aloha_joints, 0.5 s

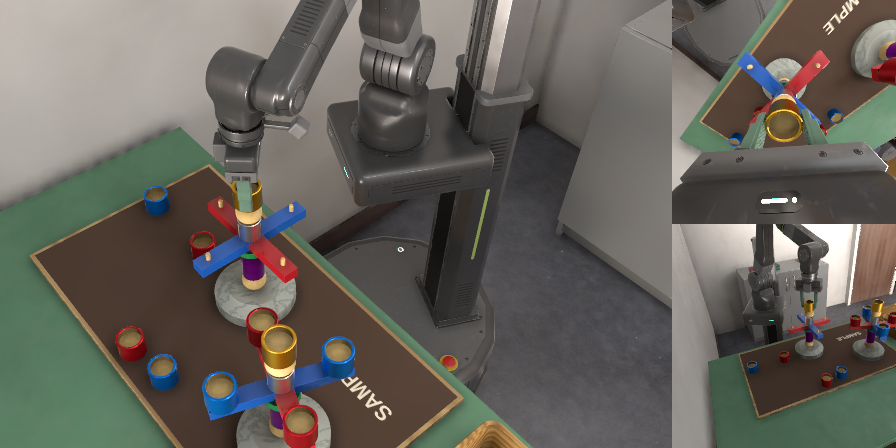R joints -48 26 89 0 65 -117, 408 289 279, 0 0 -100, 26 97 0, 47. Torso joints 489. Base. Camera 516 1183 1147, -19 -66 -73, -97 26 2
[-0.838, 0.447, 1.559, -0.004, 1.135, -2.040, 0.43, 0.489, 0.000, 0.000, 0.000]

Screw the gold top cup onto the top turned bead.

[-0.838, 0.445, 1.562, -0.002, 1.129, -1.241, 0.34, 0.489, 0.000, 0.000, 0.000]
